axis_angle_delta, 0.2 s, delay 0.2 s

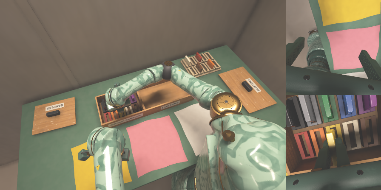R 549 -328 86, 10 -23 -97, -91 -42 0, 12. L 475 -32 256, 0 0 -100, 0 -100 0, 110. Base. Camera 356 78 870, 8 -54 -84, -99 -9 -4

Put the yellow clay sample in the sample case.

right position: 0.0 -0.1 -1.1; rotation: 0.49 -0.84 0.24 0.2; gripper: 0.9
left position: 0.0 0.0 0.0
base: 0.0 0.0 0.0
